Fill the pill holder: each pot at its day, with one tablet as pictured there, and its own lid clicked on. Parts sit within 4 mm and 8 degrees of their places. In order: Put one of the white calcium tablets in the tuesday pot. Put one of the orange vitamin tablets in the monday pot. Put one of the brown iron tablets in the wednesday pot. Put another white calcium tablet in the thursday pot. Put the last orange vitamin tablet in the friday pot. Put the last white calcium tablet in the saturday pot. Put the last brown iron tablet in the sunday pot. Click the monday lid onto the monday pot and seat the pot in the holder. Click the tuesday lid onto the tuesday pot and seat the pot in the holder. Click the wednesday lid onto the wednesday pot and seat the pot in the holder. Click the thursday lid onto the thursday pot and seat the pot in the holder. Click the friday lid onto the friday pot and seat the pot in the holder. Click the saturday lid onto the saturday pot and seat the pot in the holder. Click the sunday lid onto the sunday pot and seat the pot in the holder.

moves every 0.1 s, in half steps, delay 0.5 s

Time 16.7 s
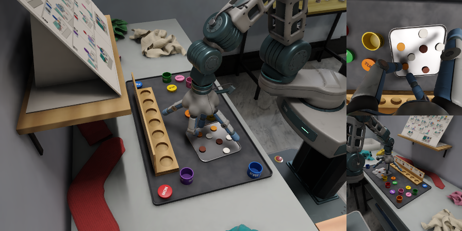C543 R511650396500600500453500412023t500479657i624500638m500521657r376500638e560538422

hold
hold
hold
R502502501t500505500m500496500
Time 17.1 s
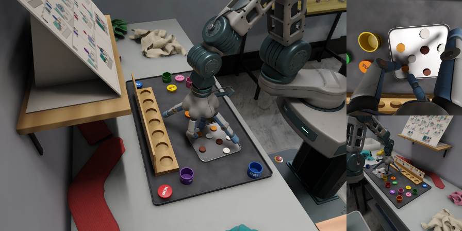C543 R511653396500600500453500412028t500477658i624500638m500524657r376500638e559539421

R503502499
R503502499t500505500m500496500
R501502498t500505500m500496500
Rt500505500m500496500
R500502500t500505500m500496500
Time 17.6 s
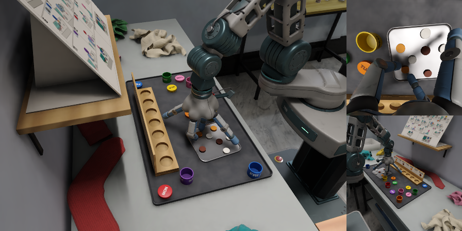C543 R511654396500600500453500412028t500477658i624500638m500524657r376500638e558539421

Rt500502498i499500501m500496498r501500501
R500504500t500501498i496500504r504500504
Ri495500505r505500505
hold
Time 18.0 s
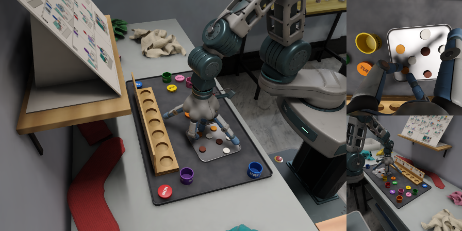C543 R512654396500600500453500412018t500483658i624500638m500519657r376500638e558539420

R500502500
hold
hold
R500498500
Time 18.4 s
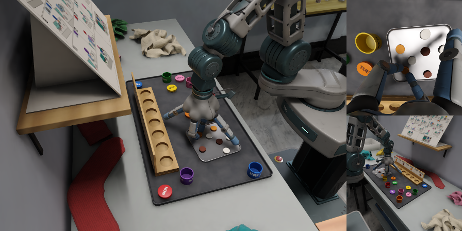C543 R512654396500600500453500412015t500484657i622500640m500518657r378500640e558539420

R500494500
R500488500
R500484500m500498499r501500501
R500484500t500501500i499500501
R500484500
Rt500502501i505500495m500499501r494500495
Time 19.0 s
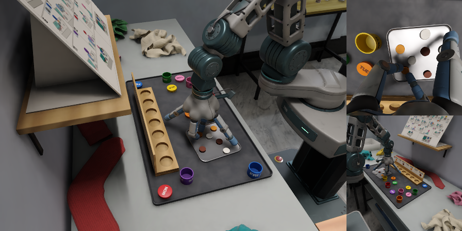C543 R512654396500600500453500412015t500484657i619500643m500518657r381500643e558539420

Rt500502501m500499502
Rt500503501m500498502
Rt500504501m500497501
Rt500505500m500495500
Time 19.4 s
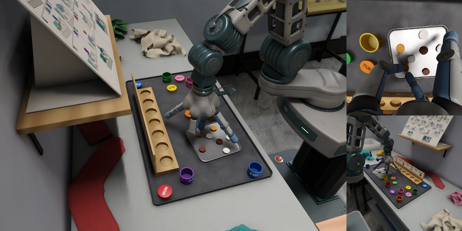C543 R512651396500600500453500412011t500486656i619500643m500516656r382500643e560538421

Rt500505500m500494500
Rm500494500
Rt500502500m500495500
R500492500t500499500m500498500
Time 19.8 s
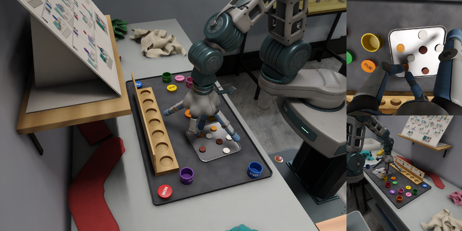C543 R512650396500600500453500412007t500488657i623500639m500514658r377500639e561538422

R499478502t500492500m500506500
R499468502t500486500m500514499
R500464500t500485499m500515499
R500472500m500511499
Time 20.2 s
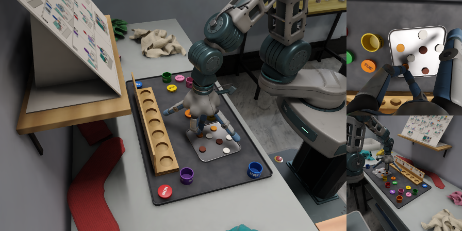C543 R512650396500600500453500412000t500493658i624500638m500509658r376500638e561538422

R500484500
Rt500498500
hold
hold
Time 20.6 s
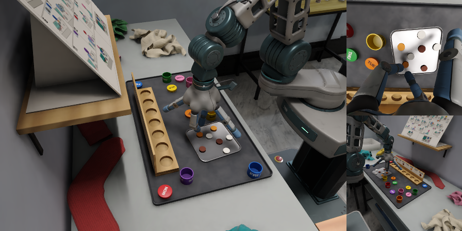C543 R512645396500600500453500412015t500483658i624500638m500517658r376500638e563537423

Rt500499500m500501500
Rt500488504m500512504
Rt500465507m500535507
Rt500446503m500554503
Rt500447496m500553497
Rt500465493m500539493
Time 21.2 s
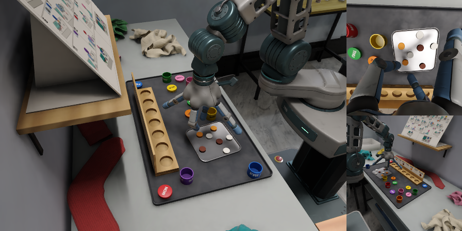C543 R512642396500600500453500412030t500475657i624500638m500525657r376500638e565537424

hold
hold
hold
Rt500507500m500494500
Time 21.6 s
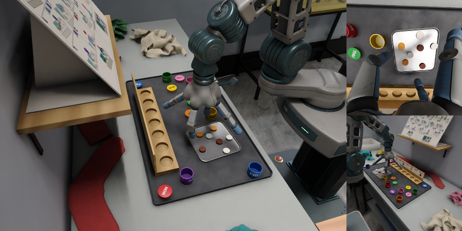C543 R512642396500600500453500412114t500431664i624500638m500564664r376500638e565537424

Rt500512500m500488500
Rt500511500
Rt500511499m500489499
Rt500511500m500489500
Rt500511500m500489500
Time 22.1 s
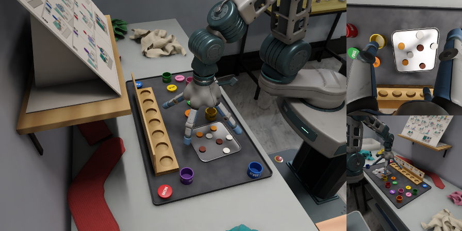C543 R512642396500600500453500412160t500407658i624500638m500593658r376500638e565537424

Rt500512500m500488500
Rt500511500m500489500
Rt500511500m500489500
Rt500512500m500489500
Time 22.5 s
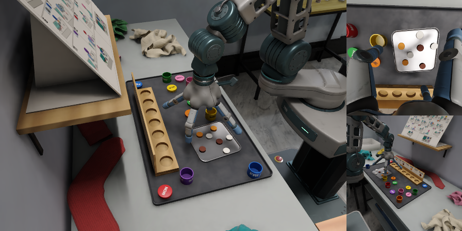C543 R512642396500600500453500412140t500421658i624500638m500580658r376500638e565537424

Rt500512500m500489500
Rt500512500m500488500
Rt500512489m500488498
Rt500512479m500488489
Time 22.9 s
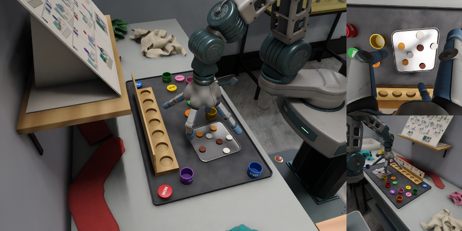C543 R512642396500600500453500412112t500436658i624500638m500566658r376500638e565537424

Rt500513473m500488481
Rt500511480m500487472
Rt500511490m500488479
Rt500505497m500489487
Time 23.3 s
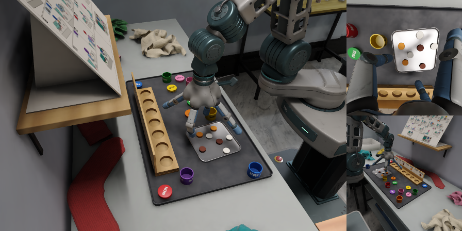C543 R512642396500600500453500412084t500450658i624500638m500554658r376500638e565537424

Rt500501499m500499499
Rt500505497i499500501m500495495r501500501
Rt500501500i500500499m500498499r500500499
Rt500503498i499500501m500493495r501500501
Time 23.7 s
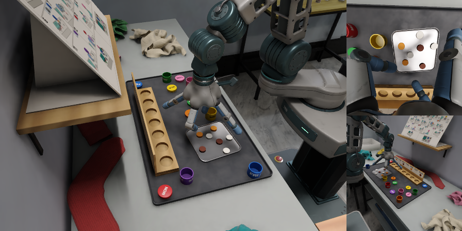C543 R512642396500600500453500412051t500467631i624500638m500537640r376500638e565537424

Rt500504497i495500505m500490494r505500505
Rt500501500i501500500m500499500r499500500
Rt500503498i497500502m500497499r503500503
Rt500498502i503500497m500504504r497500497
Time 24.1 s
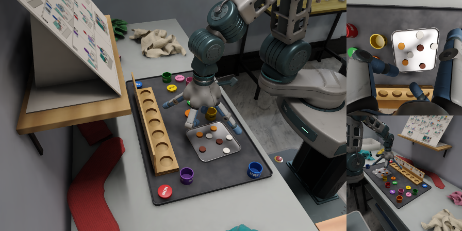C543 R512642396500600500453500412038t500473627i624500639m500530629r376500638e565537424

hold
hold
Rt500499501m500502502
Rt500492512m500509513
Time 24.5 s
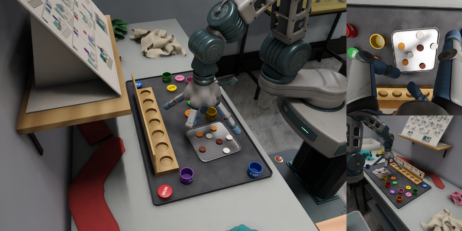C543 R512642396500600500453500412026t500477626i621500641m500521623r379500641e565537424

Rt500473526m500530528
Rt500451529m500554530
Rt500445517m500554518
hold
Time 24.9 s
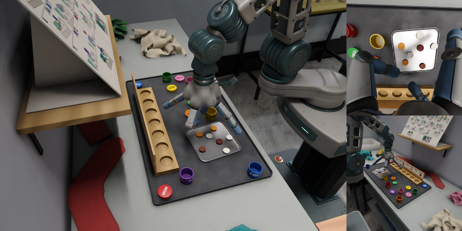C543 R512642396500600500453500412031t500475628i623500638m500525627r376500639e565537424

Rm500522498
Rt500492498
hold
Rt500505499m500493499
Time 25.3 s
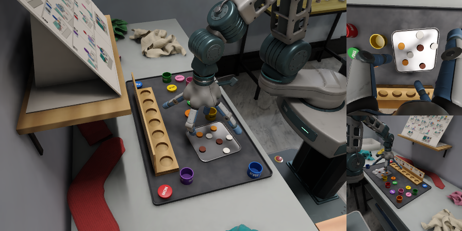C543 R512642396500600500453500412106t500437658i624500638m500562658r376500638e565537424

Rt500512500m500488500
Rt500512500m500489500
Rt500511500m500489500
Rt500511500m500489500
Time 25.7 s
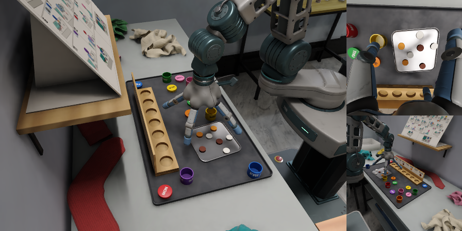C543 R512642396500600500453500412160t500408658i624500638m500593658r376500638e565537424

Rt500511500m500489500
Rt500511500m500489500
Rt500511500m500489500
Rt500511500m500489500
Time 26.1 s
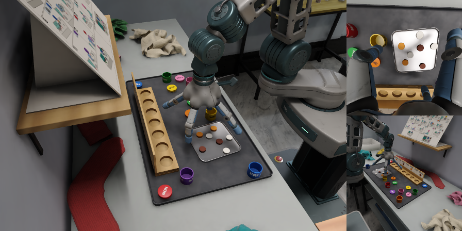C543 R512642396500600500453500412143t500420658i624500638m500582658r376500638e565537424

Rt500511500m500489500
Rt500511500m500489500
Rt500512500m500489500
Rt500512500m500488500
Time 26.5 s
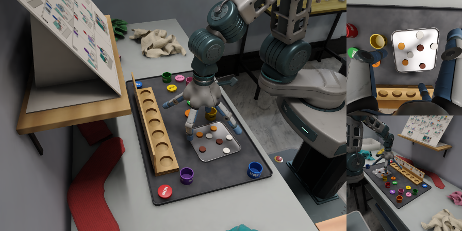C543 R512642396500600500453500412116t500434658i624500638m500569658r376500638e565537424

Rt500513500m500488500
Rt500513500m500487500
Rt500513499m500487499
Rt500513499m500487499
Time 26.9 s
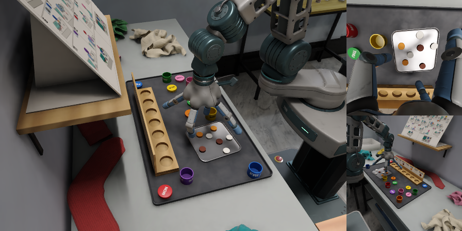C543 R512642396500600500453500412089t500447658i624500638m500556658r376500638e565537424

Rt500506500m500487500
Rt500504500m500489500
Rt500502500m500495500
Rt500503499m500497498
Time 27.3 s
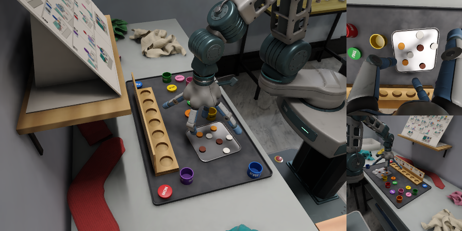C543 R512642396500600500453500412059t500464658i624500638m500541658r376500638e565537424

Rt500508497i496500504m500490495r502500502
Rt500502499i500500501m500495498r501500500
Rt500505498i495500504m500490497r503500502
Rt500507497i495500505m500487495r506500505
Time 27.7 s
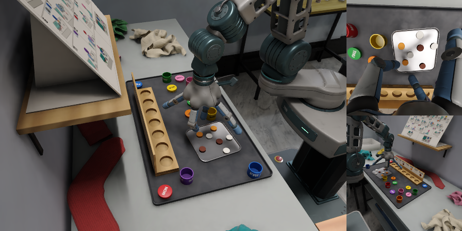C543 R512642396500600500453500412035t500473657i624500638m500527658r376500638e565537424

Rt500507497i493500505m500489495r507500506
Rt500494503i505500496m500510504r497500497
Rr494500495
R501508498m500513506
R503522499
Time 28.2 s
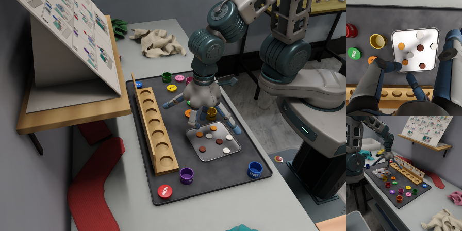C543 R512642396500600500453500412022t500478655i622500640m500520654r378500640e565537424

R503536499
R501548498
R501546498
R500538500
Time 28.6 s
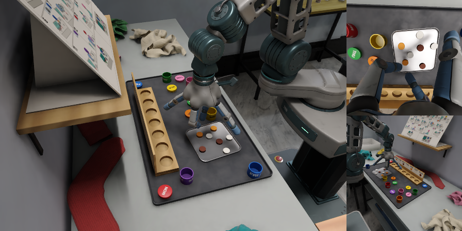C543 R512642396500600500453500412023t500478656i621500641m500520655r379500641e565537424

R500524500
R500512500
R500508500
hold
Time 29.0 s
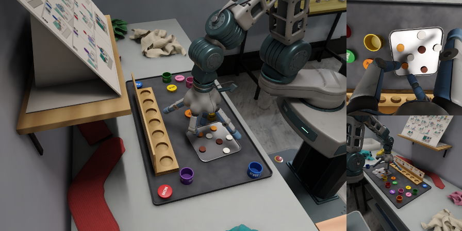C543 R512649396500600500453500412031t500475657i624500638m500525657r376500638e561538422

hold
R500502500t500504501m500496501
R500498500
Rt500505500m500495500
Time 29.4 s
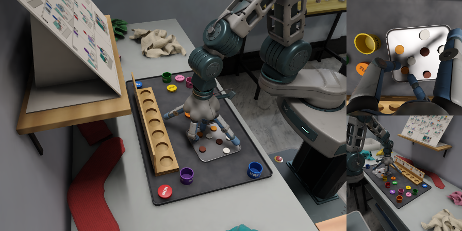C543 R512654396500600500453500412030t500475657i624500638m500525657r376500638e558539420

Rt500502499m500497499r501500501
R500502500t500502499i499500501m500497499
Rr502500502
Ri498500502
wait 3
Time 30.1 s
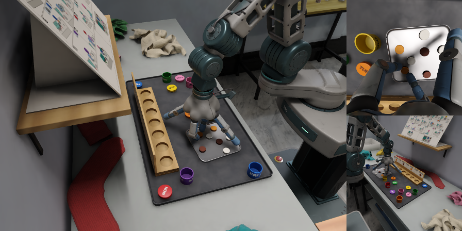C543 R512654396500600500453500412021t500480657i624500638m500520657r376500638e558539420

hold
R500498500
R500496500
R500490500
R500488500
Ri502500498r499500499
R500498500i501500499
Rr500500499
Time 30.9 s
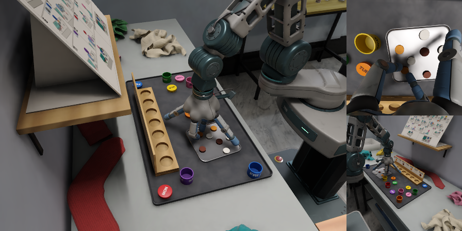C543 R512654396500600500453500412018t500481657i622500640m500518657r378500640e558539420

Ri499500501r501500500
Ri498500502r502500502
Rt500499500i499500501r501500501
Rt500498500i500500499m500502500r499500500
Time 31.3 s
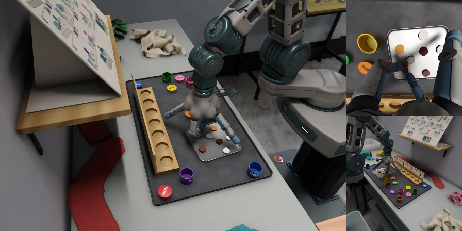C543 R512652396500600500453500412018t500481657i623500640m500518657r378500640e559538421

R500502500t500497501i502500498m500504501r498500498
R499506502t500497501
R499508502i502500498r498500498
R500508500r499500499
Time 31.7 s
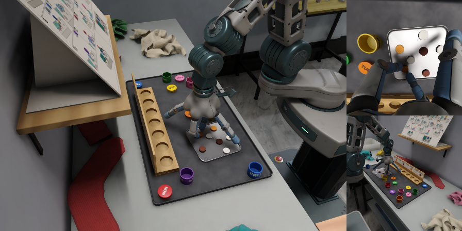C543 R512652396500600500453500412018t500481657i622500640m500518657r378500640e559538421

Rm500501500
hold
hold
R500502500t500505500m500494500
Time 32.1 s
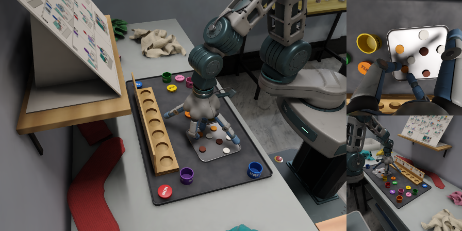C543 R512653396500600500453500412025t500478658i623500639m500522658r377500639e559539421

Rm500495500
Rt500506500m500494500
R500502500t500506500m500494500
Rt500501499m500498499
Rt500505497i498500502m500491495r502500502
Rt500510494i496500504m500483490r506500505
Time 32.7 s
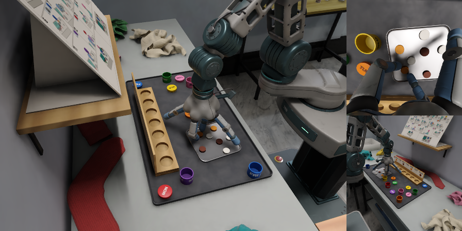C543 R512654396500600500453500412024t500478658i624500638m500522658r376500638e558539420

Rt500514492i493500506m500479487r507500506
Rt500509496i493500505m500486493r507500506
Rt500504498i493500505m500494497r507500505
R500506500i493500505r507500505
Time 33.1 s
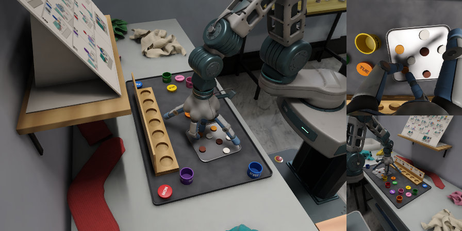C543 R512654396500600500453500412015t500483658i624500638m500518659r376500638e558539420

R500508500m500497499r504500503
Rt500501500i496500503m500496499r505500503
Rt500502499i496500503m500495498
R502510501t500503499i496500503m500494497r502500501
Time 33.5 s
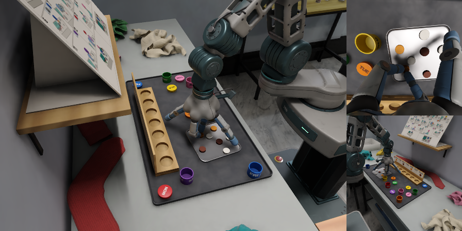C543 R512654396500600499453499412002t500489654i618500643m500510654r382500644e558539420

Ri496500503m500493496r503500502
Rt500504498i496500502m500492496r503500502
Rt500505498i496500502m500491495r504500502
Rt500506497i496500502m500490494r504500502
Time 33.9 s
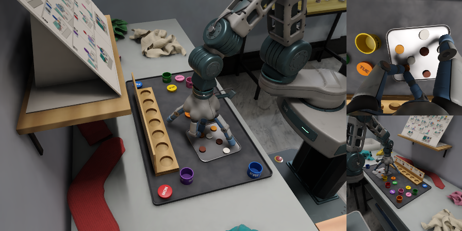C543 R512654396500600499453499412002t500489654i611500648m500510654r390500649e558539420

Ri497500502m500489494r504500502
Rt500507496i496500502m500487493r504500502
Rt500508496i496500502m500487492r504500502
R502502501t500506497i499500500m500489494r501500501
R502490501502498501500t500498500i510500494m500499499r490500494
R504474500502490501500t500489503i515500491m500511503r482500489
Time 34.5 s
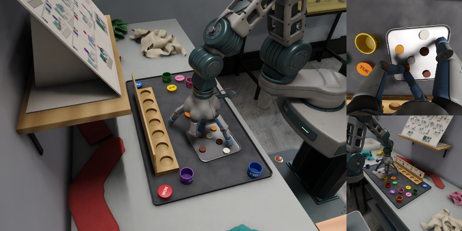C543 R512654396500600499453499412002t500489654i603500653m500510654r396500653e558539420

R509460500500478500500t500485504i519500487m500518505r480500486
R517460497500468500500i515500488
R527464495500464500500i510500492r492500493
R537472494501464498500
R543482494501464498500
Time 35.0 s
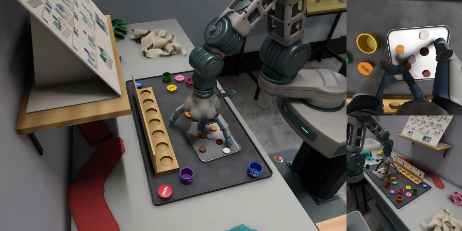C543 R513652396500600500454500411000t500489654i605500651m500507652r394500651e559539421

R546492492500464500500
R548498493500464500500
R548500493501464498500
R546502493501466498500
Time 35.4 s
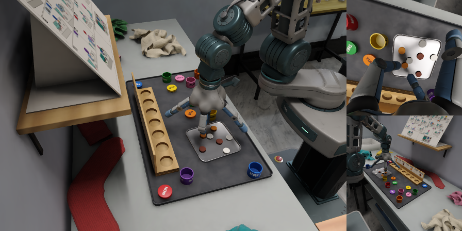C543 R517644395499600500476500403030t500475657i623500639m500524657r377500639e566536424

R541504494498472499500e514500522
R536506495498482499500e505500522
R525508499501492498500e498500513
R513508497e496500504
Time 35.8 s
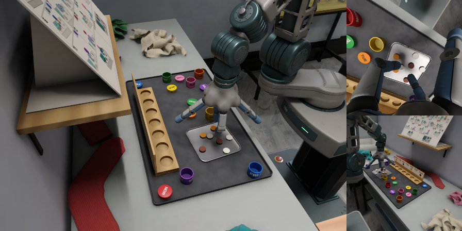C543 R527643394499600500502500400031t500475657i624500638m500525657r376500638e574535428

R504506497
hold
hold
hold
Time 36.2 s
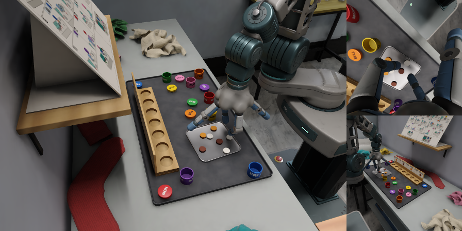C543 R535644393500600500520500402031t500475657i624500638m500525657r376500638e577535432

R501514498
R501528498e479502492
R501540498e472506489
R501540503e476508486
R500528500e483506489
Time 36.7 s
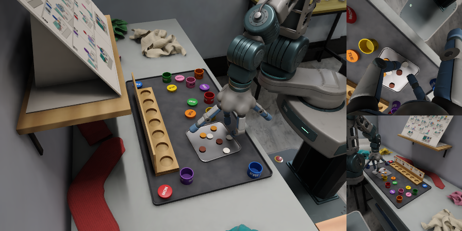C543 R536645392500600500520500402031t500475657i624500638m500525657r376500638e576535433

R500514500
hold
R500502500
hold
